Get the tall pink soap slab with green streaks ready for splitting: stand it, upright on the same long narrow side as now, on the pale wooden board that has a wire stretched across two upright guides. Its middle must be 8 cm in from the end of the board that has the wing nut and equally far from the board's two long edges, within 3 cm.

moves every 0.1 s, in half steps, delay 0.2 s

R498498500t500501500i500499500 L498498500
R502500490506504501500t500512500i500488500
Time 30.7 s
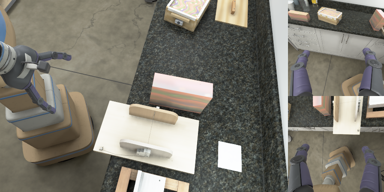C562 R451618318538590522481530407126t500426646i500574647e387565263 L400638501586550490495488401126t500575646i500426647e290577499

R507504477514510503500
R514510472524514505500t500510499i500490499
R520518473529516506500t500507499i500497499
R522520474533518507500t500506500i500496500e504568460
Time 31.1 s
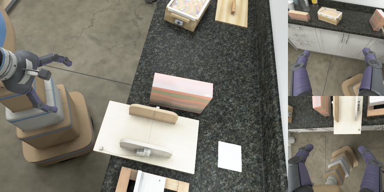C562 R452619315537589526476536410109t500437646i500562647e387568261 L400638501586550490495488401126t500575646i500426647e290577499

R520516473534520505500t500499501i500495501e495566466
R513510474532522504500t500507502i500478501e485558472
R506506473531522506500t500501500i500498500e478548479
R501504474531522508500t500507500i500490500e467538483
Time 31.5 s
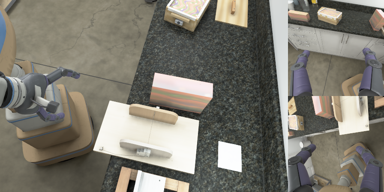C562 R457623310539581544461557428094t500443647i500552648e387585251 L400638501586550490495488401126t500575646i500426647e290577499

R499504475531520510500t500498499i500509499e464532486
R497506477531520510500
R496510479531522508500
R499518484531522508500
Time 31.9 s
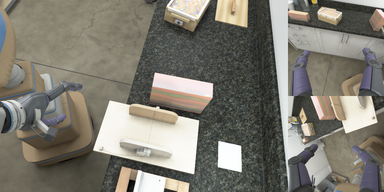C562 R458624305541573555449568447089t500446647i500551647e382591248 L400638501586550490495488401126t500575646i500426647e290577499

R506524491531522510500
R514528503531520510500 L498498500
R522534515531520510500
R526538524531522510500
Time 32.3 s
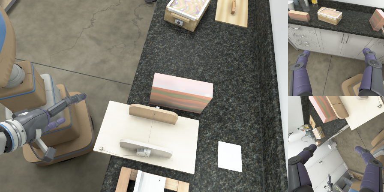C562 R459628303545562564438573472096t500444646i500556647e374599247 L400638501586550490495488401126t500575646i500426647e290577499

R525540530531522510500
R521542535531522510500
R517544538531524510500
R514544542529526510500
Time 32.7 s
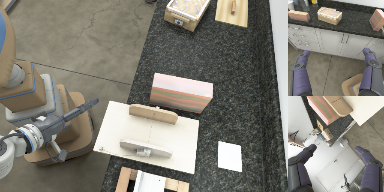C562 R465636308551551569430571499096t500444646i500556647e373605246 L400638500586550490495488401126t500575646i500426647e290577499

R510538543527526510500
R512536549528526512500
R517534555526526512500
R527528559523526515500
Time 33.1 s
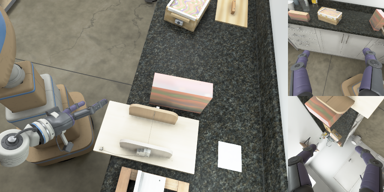C562 R468645317560540569427563527096t500444646i500556647e374609246 L400638501586550490495488401126t500575646i500426647e290577499

R532520562523528519500
R536510563518526520500
R540502561516526522500
R543492558516528524500
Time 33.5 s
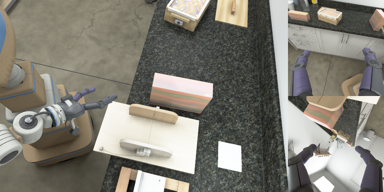C562 R475650330568536563428547551096t500444646i500556647e386612246 L400638501586550490495488401126t500575646i500426647e290577499

R546486552513528525500
R550486545511530525500
R551490539511530525500
R548492532510530522500e587476563
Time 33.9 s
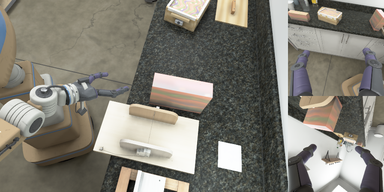C562 R485649341573543553433528569096t500444646i500556647e406612252 L400638501586550490495488401126t500575646i500426647e290577499

R544492525510530522500
R543492521507532524500
R541494519505534524500
R539494518503534523500
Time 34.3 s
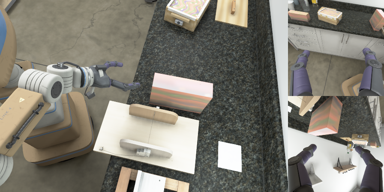C562 R496649347575552541446512584096t500444646i500556647e425608264 L400638501586550490495488401126t500575646i500426647e289577499

R533498517504534521500
R529500516502536519500e547458589
R529506516500536518500
R529512516499536516500e534468595
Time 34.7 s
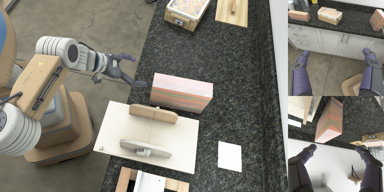C562 R504649351574563525467502594096t500444646i500556647e438601280 L400638501586550490495488401126t500575646i500426647e289577499

R529520516499538514500e525466597
R532524515500538512500e520472600
R534528511500536512500e515486597
R533530509500532508500e511498588
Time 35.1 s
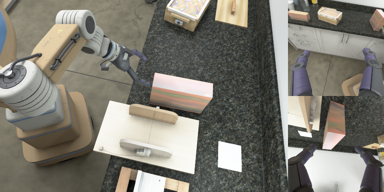C562 R511652354570571505494499600096t500444646i500556647e445594299 L400638501586550490495488401126t500575646i500426647e289577499

R530528504501528504500e509512575
R518518500500518502500
R507510497500508502500
R498500498500502500500
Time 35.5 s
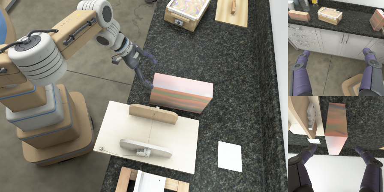C562 R518659356565575490516500599096t500444646i500556647e448593317 L400638501586550490495488401126t500575646i500426647e289577499

hold
R498498498t500502500i500499500
R509516496t500506500i500495500
R524544493
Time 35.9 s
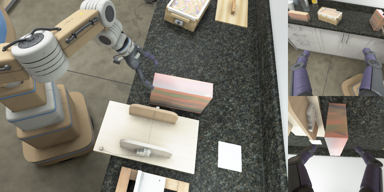C562 R518660356564575488518500598096t500444646i500556647e448594320 L400638501586550490495488401126t500575646i500426647e289577499

R535566489t500503500i500495500
R539570490i500495500
R533560490t500501500i500495500
R522544490t500502500i500495500
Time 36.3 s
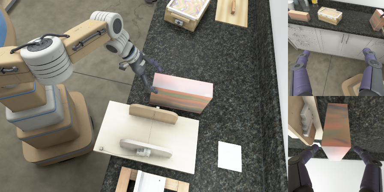C562 R525672355564576488518500598085t500449646i500550647e449602323 L400638501586550490495488401126t500575646i500426647e289577499

R511524494t500503500i500495500
R503510496t500503500i500495500
Rt500503500i500495500
Rt500503500i500495500
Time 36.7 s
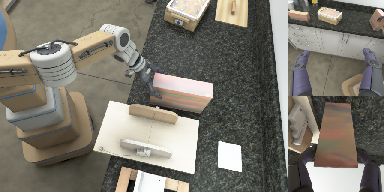C562 R529679354564576488518500598077t500451646i500545647e450607324 L400638501586550490495488401126t500575646i500426647e289577499

Rt500503500i500495500
Rt500503500i500495500
Rt500503500i500500499
Rt500504500i500501500
